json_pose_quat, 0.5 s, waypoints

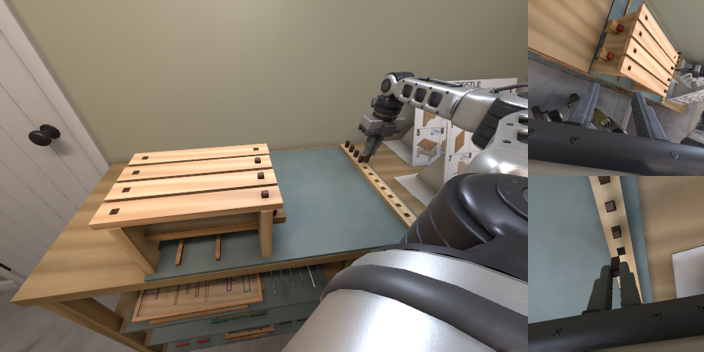R 287 -690 100, 0 0 -100, -55 -84 0, 11. L 436 162 326, 13 -68 -72, -33 -72 62, 44. Base. Camera 104 -56 461, 57 -51 -64, -66 -75 0
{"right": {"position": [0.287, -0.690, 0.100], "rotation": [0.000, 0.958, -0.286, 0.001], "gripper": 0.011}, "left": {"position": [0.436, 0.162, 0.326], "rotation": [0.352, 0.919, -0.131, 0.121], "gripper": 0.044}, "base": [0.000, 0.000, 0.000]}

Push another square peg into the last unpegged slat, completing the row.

{"right": {"position": [0.340, -0.552, 0.167], "rotation": [-0.002, 0.959, -0.283, -0.001], "gripper": 0.000}, "left": {"position": [0.436, 0.162, 0.327]}}
